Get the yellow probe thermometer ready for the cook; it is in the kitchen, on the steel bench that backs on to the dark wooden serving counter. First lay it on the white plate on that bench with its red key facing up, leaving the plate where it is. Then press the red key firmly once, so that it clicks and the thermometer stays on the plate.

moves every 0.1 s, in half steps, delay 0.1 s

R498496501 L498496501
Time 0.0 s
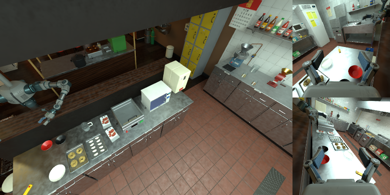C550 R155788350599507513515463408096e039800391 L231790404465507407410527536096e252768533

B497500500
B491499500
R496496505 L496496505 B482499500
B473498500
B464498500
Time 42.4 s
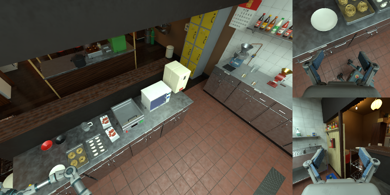C550 R221773270405469509509500600096e344804300 L299851262495574567600500508096e258795163

B560526434
B557525436
B554524439
B551523443
B547521446
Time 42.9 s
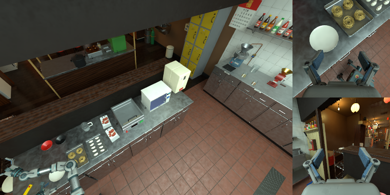C550 R214773312410469531533500594096e340804311 L288851285511574566599500484096e224795197

B544519451
B540518455
B536517459
B531515464
B527513470
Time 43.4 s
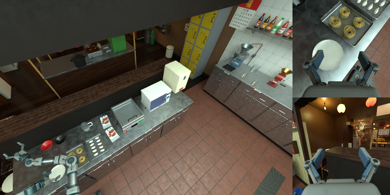C550 R215773342417469547549500587096e340804318 L284851303522574563594500467096e206795226

B522511475
B518508480
B513506485
B508504490
hold
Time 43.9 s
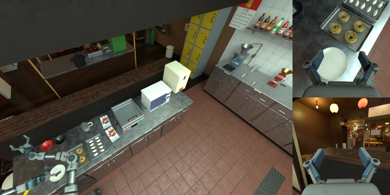C550 R218773356421469553556500583096e340804322 L282851311527574561591500459096e200795239

hold
hold
hold
hold
hold
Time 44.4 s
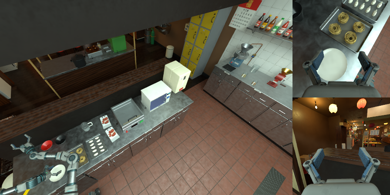C550 R218773356421469553556500583096e340804322 L283851311527574561591500459096e200795239

hold
R526498498498504497500 L479502481500498500500
R553502501495506494500 L454506464500494500500
R575504504492510493500 L433510450498492501500
R588506505490512490500 L420514442498492501500
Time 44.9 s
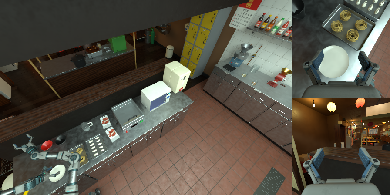C550 R226774357422473557559501581096e349802323 L276853307526574562592500462096e193796232

R596508506489512488500 L412516438498492501500
R599508507489514488500 L413518435496490501500
R599506507489514488500 L414516437496490501500
R598506508489514488500 L415516438496490501500
R598508508489514488500 L415516438497492502500
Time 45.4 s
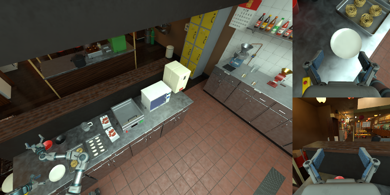C550 R252776359428486568568502573096e372797322 L253857290520576562595500470096e178799207

R599508507489512488500 L412518438497492502500
R599506507489512488500 L412516438498490501500
R600508508489514488500 L412516438497490500500
R600508508489514488500e572494470 L412516438496490501500
R595508508490514490500e568492468 L417516441497490502500
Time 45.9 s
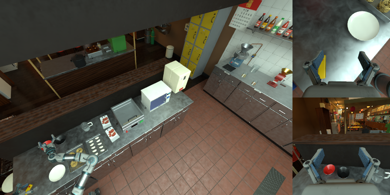C550 R278779361435500576576501565096e394795315 L229862274515577562598499478096e173804175

R581506505491512491500e554500473 L431514449497492502500
R561504505492508493500 L447510462498494501500
R532502504 L470504480
R510498500499502498500
hold
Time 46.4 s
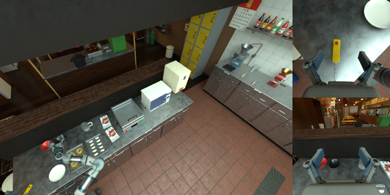C550 R294781362441508580581500559096e403795310 L215865264511578562599500483096e175807160

hold
hold
R503496498
R503494498
R505494496 L503496500
R505494496
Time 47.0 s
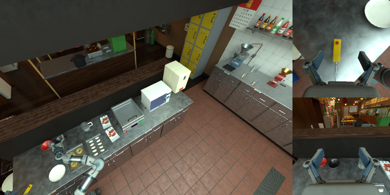C550 R294781362442509581581500559096e403795310 L215865264510578562599500483096e175807160

hold
hold
L500500500500500500474
L490518503
L480536507498500501461
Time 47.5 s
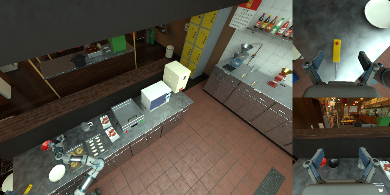C550 R295780362442509581581500559096e403795310 L215866265510578562599500483092e174808161

L480550510
L487554512e494504529
L494544512500500500500e494506526
L500528507e498510524
L503514500
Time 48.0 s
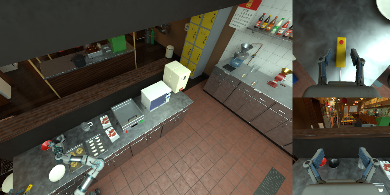C550 R294781362442509581581500559096e403795310 L211879268510579561599500483057e173810167

L502504499
hold
L502498499
L502498499500500500460
L500498497500500500460
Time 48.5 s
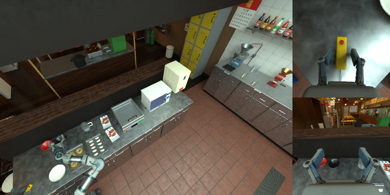C550 R295781362442509581581500559096e403795310 L211881268510579561599500483056e173810167

L500496497500500500460
L502496499500500500463
hold
hold
hold
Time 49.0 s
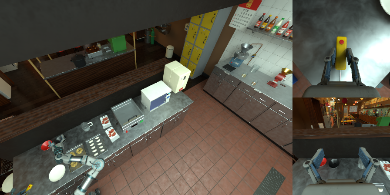C550 R295781362442509581581500559096e403795310 L211881268510579561599500483031e173810167

hold
L504470499
L511442505
L529428516
L548428529
L569452544497500500500
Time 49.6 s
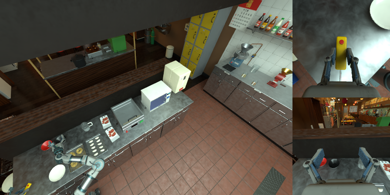C550 R294780362442509581581500559096e403795310 L217867272510579561599500483031e173806171

L582482554496500501500e502474618
L590498558
L590498558498500501500
L590496555498500501500
L589496554497500500500
